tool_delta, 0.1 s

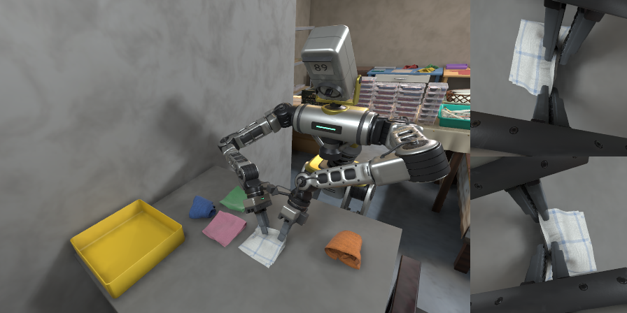R 58 604 599, 21 79 -57, -57 -38 -73, 10. L 108 604 562, -41 89 -21, 56 42 71, 3. Base. Camera 637, -4 45 89, 100 8 0

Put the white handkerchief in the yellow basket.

R500500500500500500497 L500500500500500500501 B500500500
